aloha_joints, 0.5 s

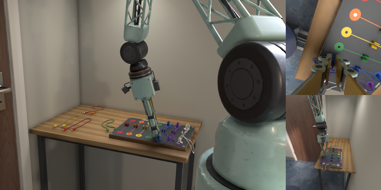R joints 45 44 124 -44 23 161, 384 -488 855, -25 -13 -96, 28 -96 6, 10. Torso joints 162. Base. Camera 85 531 1284, 32 -91 -25, -94 -34 3
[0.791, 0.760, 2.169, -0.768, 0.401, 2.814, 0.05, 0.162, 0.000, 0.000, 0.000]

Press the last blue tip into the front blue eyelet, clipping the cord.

[0.818, 0.769, 2.188, -0.793, 0.329, 2.823, 0.00, 0.162, 0.000, 0.000, 0.000]
